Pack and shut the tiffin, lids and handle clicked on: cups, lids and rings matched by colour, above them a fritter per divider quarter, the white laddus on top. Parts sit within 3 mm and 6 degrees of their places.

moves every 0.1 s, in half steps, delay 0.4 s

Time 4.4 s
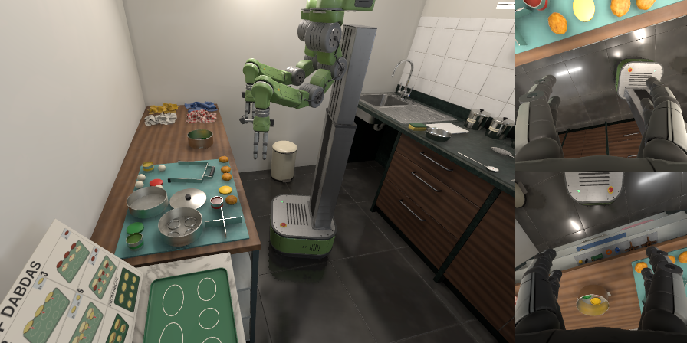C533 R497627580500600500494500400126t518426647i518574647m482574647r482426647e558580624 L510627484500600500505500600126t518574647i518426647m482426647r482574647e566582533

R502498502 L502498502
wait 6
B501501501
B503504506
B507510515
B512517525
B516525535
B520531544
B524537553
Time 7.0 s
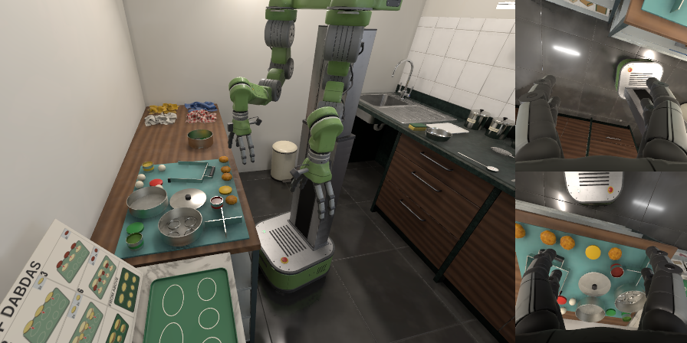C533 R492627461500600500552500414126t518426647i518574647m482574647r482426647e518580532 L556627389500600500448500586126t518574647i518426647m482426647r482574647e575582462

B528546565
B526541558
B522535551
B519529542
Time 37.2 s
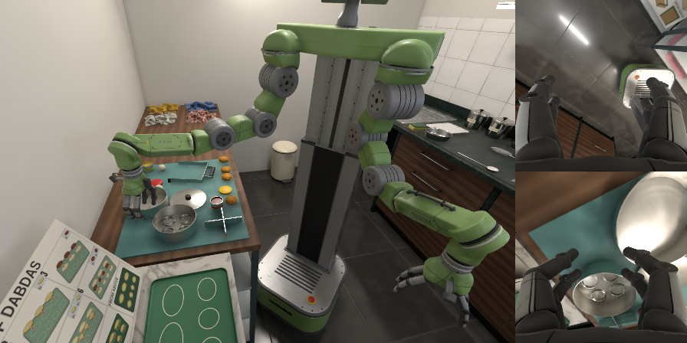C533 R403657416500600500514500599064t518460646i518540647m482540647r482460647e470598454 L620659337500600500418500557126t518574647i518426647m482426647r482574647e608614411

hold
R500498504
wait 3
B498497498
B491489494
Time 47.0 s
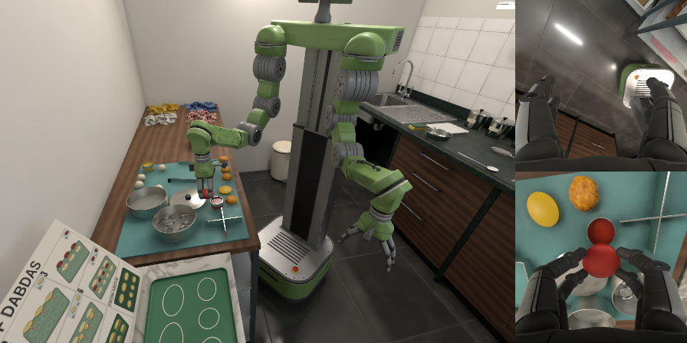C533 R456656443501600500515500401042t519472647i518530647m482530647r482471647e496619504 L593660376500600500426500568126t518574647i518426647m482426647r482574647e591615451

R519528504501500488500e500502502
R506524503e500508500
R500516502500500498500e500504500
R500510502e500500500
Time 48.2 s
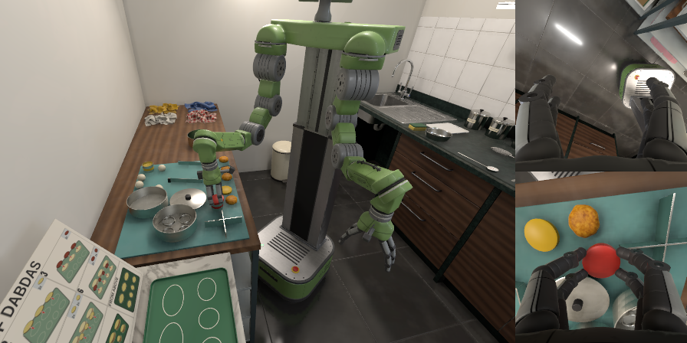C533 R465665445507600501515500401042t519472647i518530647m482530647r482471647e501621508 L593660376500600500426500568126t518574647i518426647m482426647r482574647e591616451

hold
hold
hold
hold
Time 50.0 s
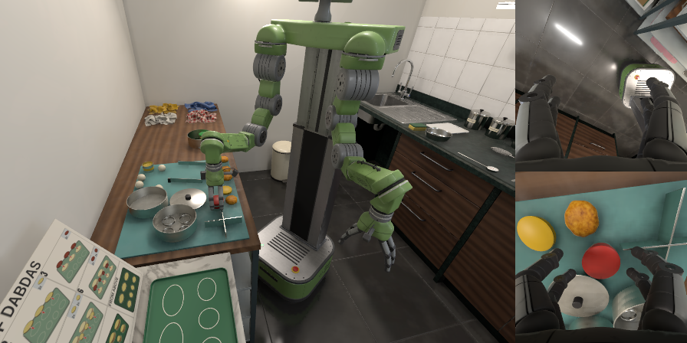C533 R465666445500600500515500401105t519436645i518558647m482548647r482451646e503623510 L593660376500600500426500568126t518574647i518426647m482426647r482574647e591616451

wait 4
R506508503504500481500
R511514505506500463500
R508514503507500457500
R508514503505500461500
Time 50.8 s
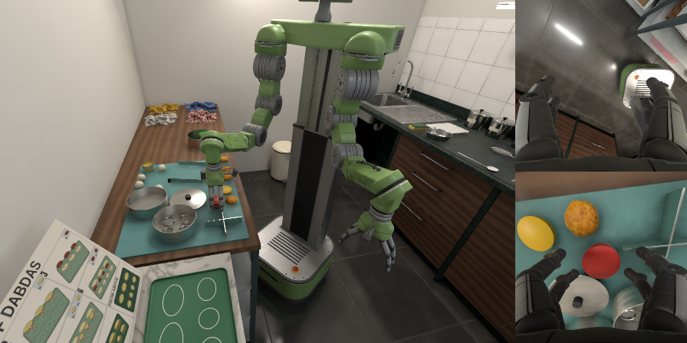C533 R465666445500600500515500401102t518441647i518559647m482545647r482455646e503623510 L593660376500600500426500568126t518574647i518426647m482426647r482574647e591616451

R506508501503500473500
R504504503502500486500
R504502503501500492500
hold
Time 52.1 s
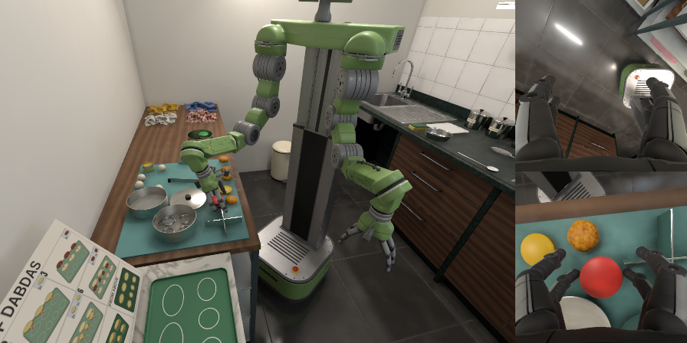C533 R469670445535594506515500401102t518441647i518559647m482538647r482462647e494618503 L593660376500600500426500568126t518574647i518426647m482426647r482574647e591616451

Rm500484497r500515498
Rm500482496r500517497
Rm500481495r500518496
Rr500519495
Rm500481495
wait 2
R497478508500502498500
R490458521500504498500
R476452547500508500500
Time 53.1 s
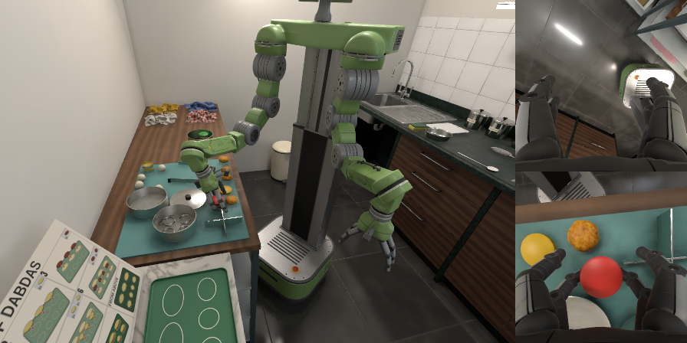C533 R469670445535594506515500401102t518441647i518559647m482530647r482470647e494618503 L593660376500600500426500568126t518574647i518426647m482426647r482574647e591616451

R463460577500514500500
R451470599500518500500
R447480609500520500500
R443486612502520500500
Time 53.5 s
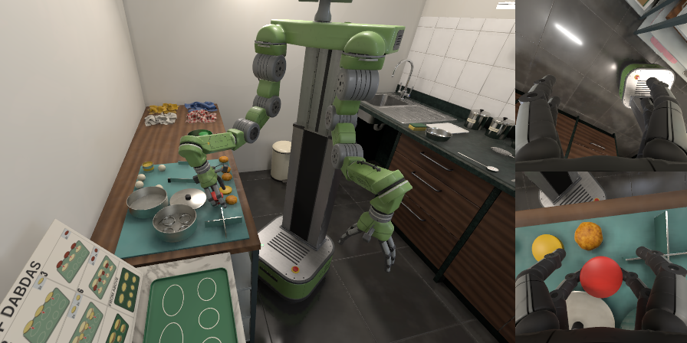C533 R466663452535593504511500401102t518441647i518559647m482530647r482470647e493614506 L593660376500600500426500568126t518574647i518426647m482426647r482574647e591616451

R443490610502522500500
R445490611502524500500
R447488613502526500500
R451488615502526500500
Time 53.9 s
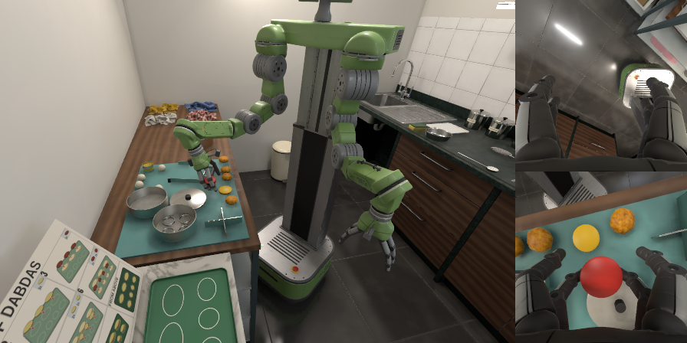C533 R456659471536593499498499400102t518441647i518559647m482530647r482470647e495608518 L593659376500600500426500568126t518574647i518426647m482426647r482574647e591616451

R454488618502528500500
R458488620502528500500
R462488619502528502500
R466488621502528502500
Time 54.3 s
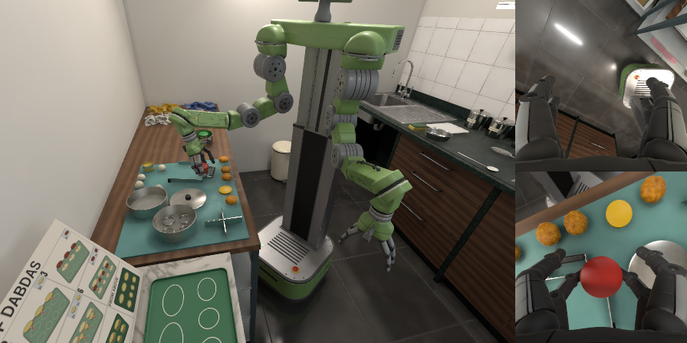C533 R445657494535593492480499402102t518441647i518559647m482530647r482470647e494604526 L593660376500600500426500568126t518574647i518426647m482426647r482574647e591616451

R470488622502528500500
R474488622502528500500
R479488623502526500500
R485488625502526502500
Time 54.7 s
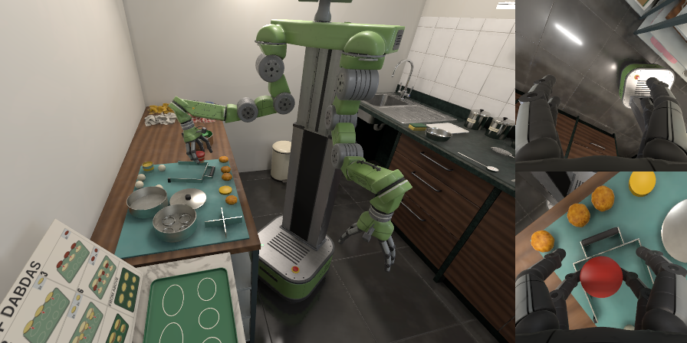C533 R436654519533593485460499409102t518441647i518559647m482530647r482470647e493600533 L593659376500600500426500568126t518574647i518426647m482426647r482574647e591616451

R487486626502526502500
R489488626502524500500
R491488624500522500500
R492490616500518502500
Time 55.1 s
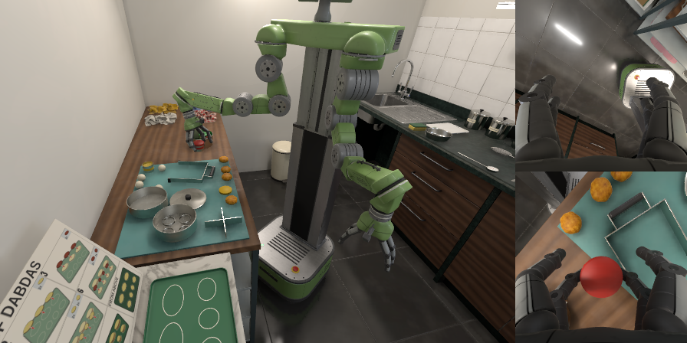C533 R431652547529593478440500420102t518441647i518559647m482530647r482470647e489596541 L593659376500600500426500568126t518574647i518426647m482426647r482574647e591616451

R492492604502516502500
R494496583502512500500
R496500563502508500500
R497502543502506502500
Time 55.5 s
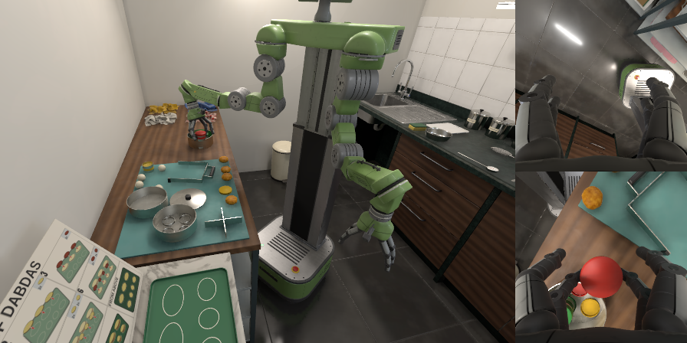C533 R429650569526593474430499429102t518441647i518559647m482530647r482470647e483593552 L593659376500600500426500568126t518574647i518426647m482426647r482574647e591616451

R499506526
R502506514
R501504508
R502504504502502500500
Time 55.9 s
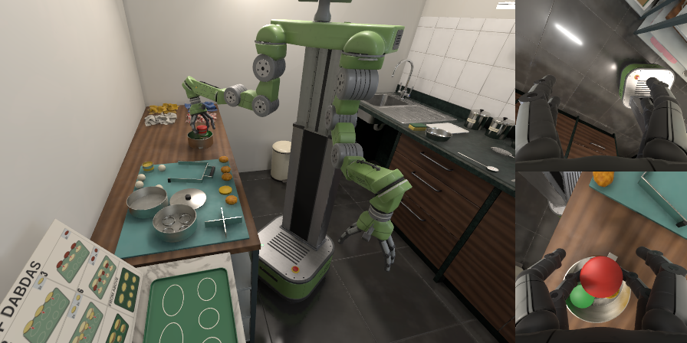C533 R428650583524593472425500434102t518441647i518559647m482530647r482470647e478592560 L592659377500600500426500568126t518574647i518426647m482426647r482574647e591616451

R502502502
hold
hold
hold
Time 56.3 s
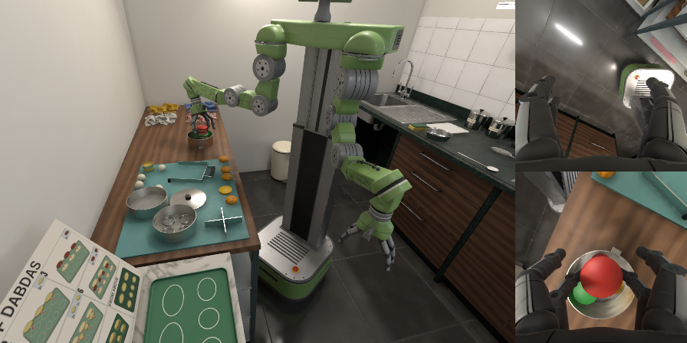C533 R428652585524593473424500435102t518441647i518559647m482530647r482470647e478594561 L593659376500600500426500568126t518574647i518426647m482426647r482574647e591616451

hold
R504498500
R504498498
hold
R502496500
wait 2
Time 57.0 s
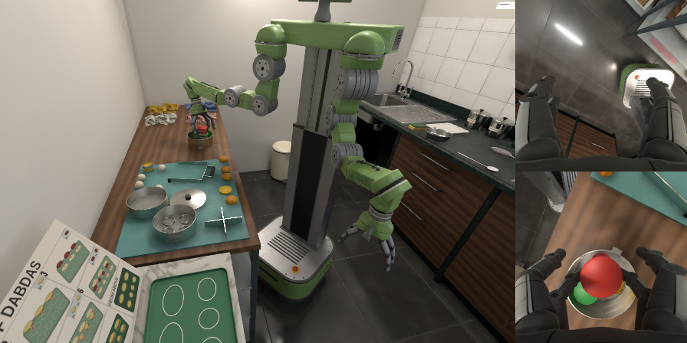C533 R428652585524593473424500435102t518441647i518559647m482530647r482470647e478594560 L592659377500600500426500568126t518574647i518426647m482426647r482574647e591616451

R502520502496500497500
R502544502489500493500
R502560504489500491500e476508521 Le500502500
R499560506491500493500e476512521 Le500494502
R500548502494500497500
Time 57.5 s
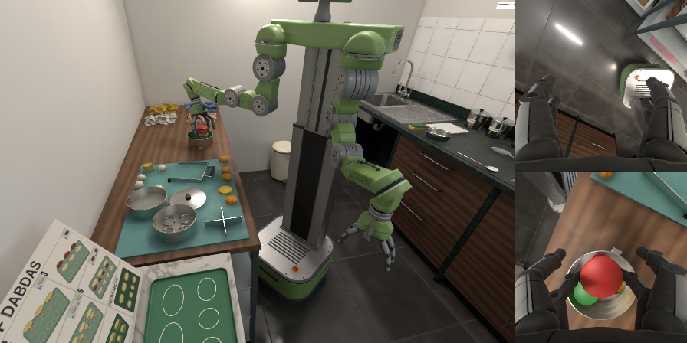C533 R428653585524593472424500435102t518441647i518559647m482530647r482470647e477595561 L593659376500600500426500568126t518574647i518426647m482426647r482574647e591616451

R502532500
R502518500
R502510500
R500504502502500500500
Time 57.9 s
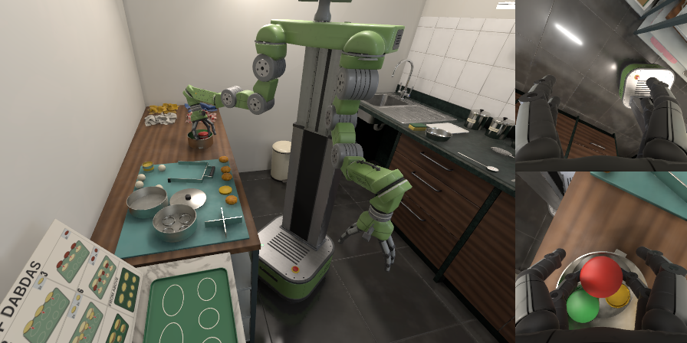C533 R428664586530589466424500435102t518441647i518559647m482530647r482470647e473598565 L592659377500600500426500568126t518574647i518426647m482426647r482574647e590615451

R499500506
R500502504507500505500
R504504498509500511500
R507504493511500511500t500499500m500494499r500506499
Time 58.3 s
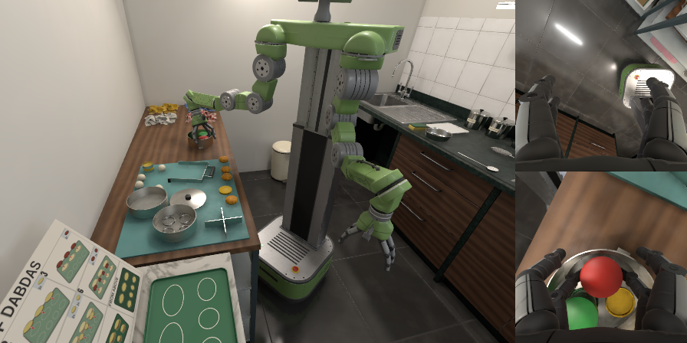C533 R428668586530589465424500435102t518441647i518559647m482530647r482470647e472600565 L593659376500600500426500568126t518574647i518426647m482426647r482574647e590615451

R505504493509500509500t500497500m500491498r500509498
Rt500499500m500487496r500513496
R504500500t500501500m500483496r500516496
Rm500481495r500519495
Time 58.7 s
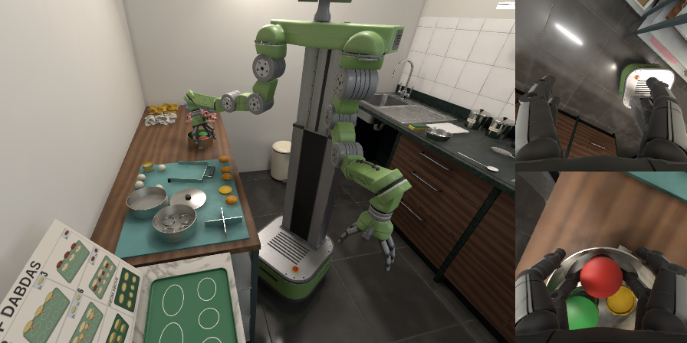C533 R428669586526592470424500435103t519441646i518559647m482530647r482470647e476603562 L592659377500600500426500568126t518574647i518426647m482426647r482574647e590615451

hold
Rm500497499r500501499
R502498500m500504499r500492499
Rm500512499r500486499
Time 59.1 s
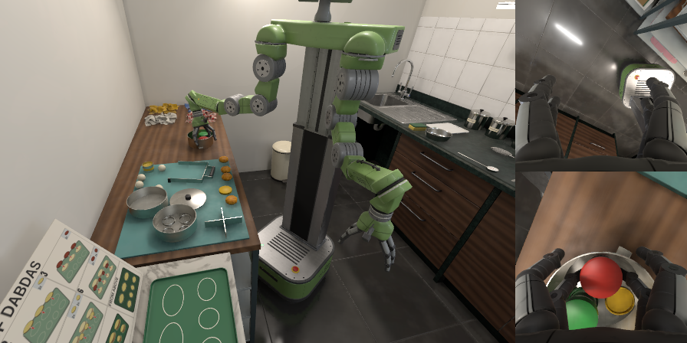C533 R428670585523593472424500435103t519440646i518559647m482530647r482469647e478605561 L592659377500600500426500568126t518574647i518426647m482426647r482574647e590615451

Rm500515499r500484499
Rm500510500r500491500
Rm500501500r500500501
Rm500496500r500505500
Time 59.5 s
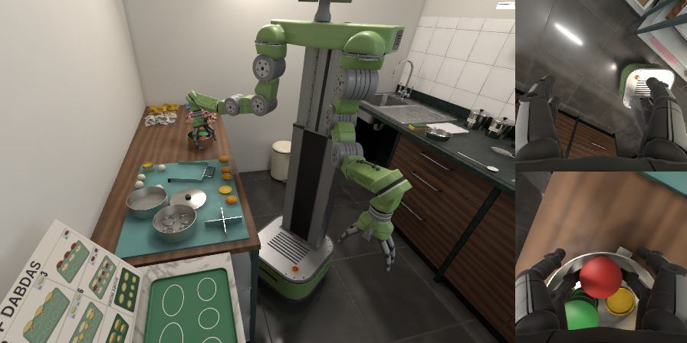C533 R428670585523593472424500435103t519440646i518559647m482537646r482460646e478605561 L593659376500600500426500568126t518574647i518426647m482426647r482574647e590615451

Rm500494500r500507500
Rm500497500r500503500
hold
Rr500499500
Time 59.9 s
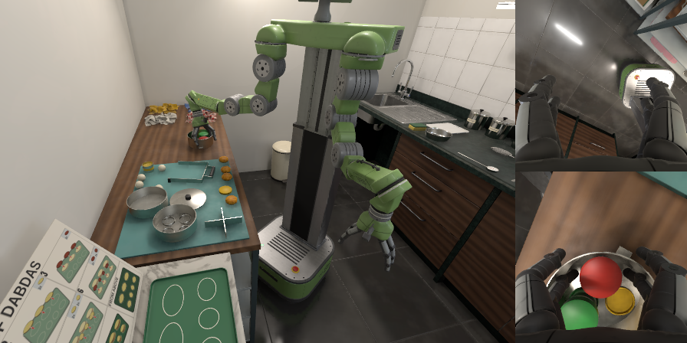C533 R428670585523593472424500435102t519441647i518559647m482541646r482458647e478605561 L593659376500600500426500568126t518574647i518426647m482426647r482574647e590615451

Rm500501500
hold
R502494500t500510500i500497500r500501500
R502474500t500516500i500491500
R502450498t500517500i500488500
R503426488502494500500t500506500i500488500
R506418469502486502500t500501500i500489500
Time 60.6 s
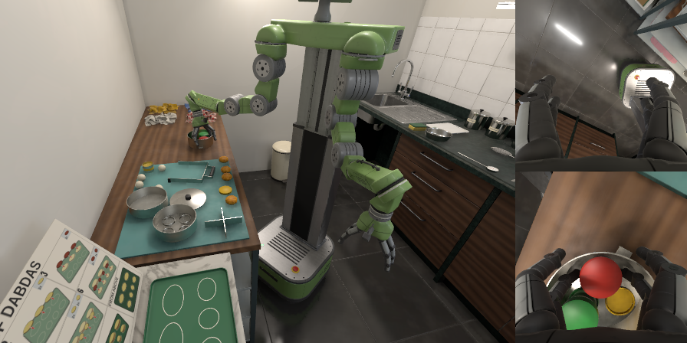C533 R428669585523593472424500435096t519446647i518557646m482539646r482459647e478605561 L593659377500600500426500568126t518574647i518426647m482426647r482574647e590615451

R512438430502474504500t500503500i500495500
R517470393504462503500t499500500i500499500
R519494373504452503500t500506500i500493500m500492500r500508499
R520504369503446506500t500502500i500498500m500501500r500500499
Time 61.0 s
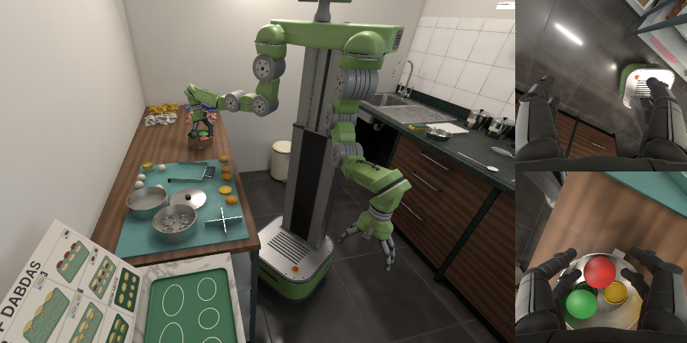C533 R429657582524594475427500432073t519456647i518545646m482539646r482460647e480597558 L592659377500600500426500568126t518574647i518426647m482426647r482574647e590615451

R520510369503442508500t500505500i500493500m500495500r500505500e549526440
R520510369501438510500t500499500i500501500m500504500r500496501
R521510371501436510500t500499500i500501500
R521508373499434510500
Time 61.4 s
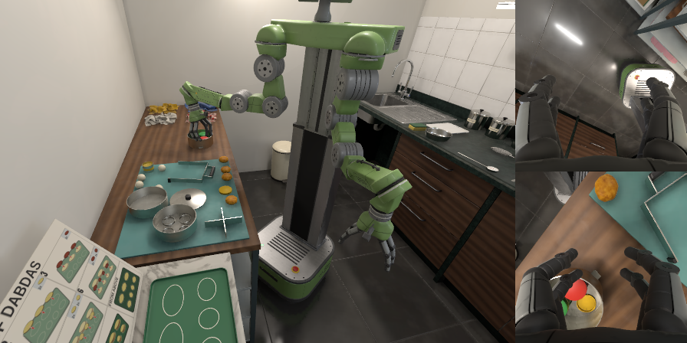C533 R433653555526596488457500410063t518461647i518539647m482537646r482463646e489597544 L593659376500600500426500568126t518574647i518426647m482426647r482574647e590615451

R521510373497432510500
R521510373495432511500
R525510374495434511500
R529510374493434511500
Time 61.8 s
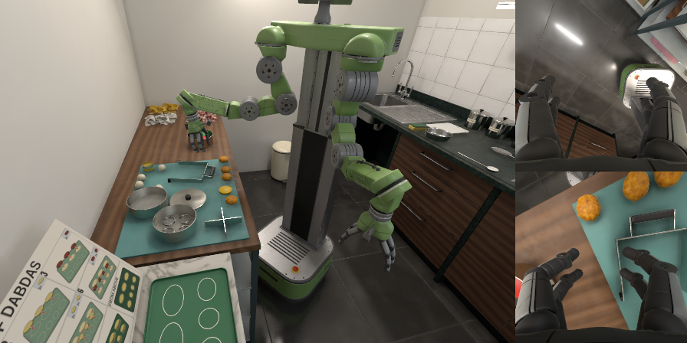C533 R436656528521598501503501400063t518460647i518540647m482539646r482461647e499602534 L593659376500600500426500568126t518574647i518426647m482426647r482574647e590616451

R533510377491434511500
R540510378491436509500
R548510381491438507500
R557510390491442507500
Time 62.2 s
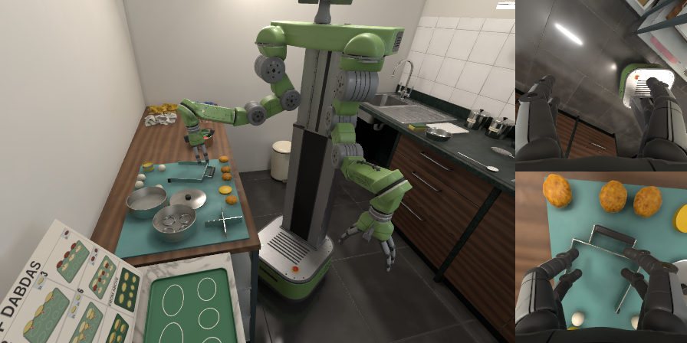C533 R440657505512599507544501410063t518460647i518540647m482540646r482460647e504605530 L593660376500600500426500568126t518574647i518426647m482426647r482574647e590616451

R575510424491450505500
R588510459490458503500
R583508484492468503500
R568506494494478501500
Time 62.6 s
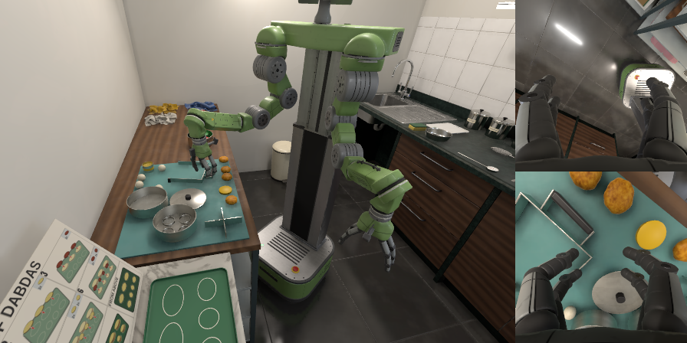C533 R450659481503600506578501438064t518460647i518540647m482540646r482460647e506609526 L593660376500600500426500568126t518574647i518426647m482426647r482574647e591616451

R546504496496486498500
R528502497498492498500
R518502498498494500500
R512502501
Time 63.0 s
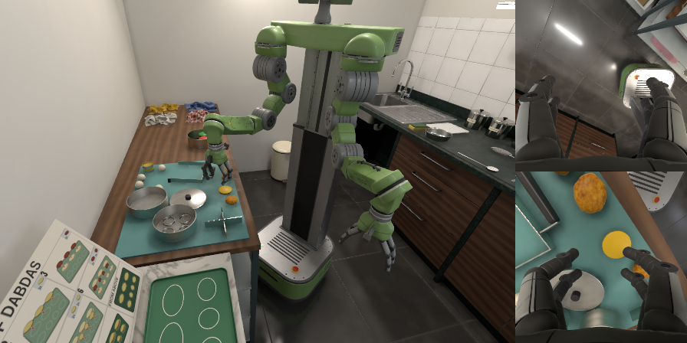C533 R466661475500600501591501459064t518460647i518540647m482540646r482460647e515611532 L593659376500600500426500568126t518574647i518426647m482426647r482574647e591616451

R508500501
R506498501
hold
hold
